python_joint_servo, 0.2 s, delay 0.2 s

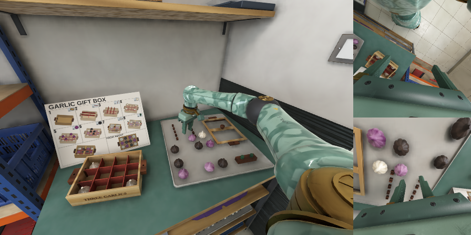R joints 92 59 -88 67 117 -95 32, 571 -480 93, 8 1 -100, -8 100 1, 36. L joints 139 41 -77 117 -95 136 -144, 311 155 417, 0 0 -100, 0 100 0, 110. Torso joints 278. Base. Head -40 32. Camera 159 -58 535, 65 -55 -53, -65 -76 0
right.servo_j([1.604, 1.031, -1.534, 1.175, 2.035, -1.654, 0.566])
right.gripper.move(0.036)
left.servo_j([2.421, 0.711, -1.346, 2.045, -1.667, 2.376, -2.512])
left.gripper.move(0.110)
torso.move(0.278)
base.move(0.000, 0.000, 0.000)
head.move(-0.701, 0.555)

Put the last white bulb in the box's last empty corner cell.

right.servo_j([1.573, 1.028, -1.496, 0.866, 2.090, -1.752, 0.340])
left.servo_j([2.421, 0.711, -1.346, 2.045, -1.667, 2.377, -2.513])
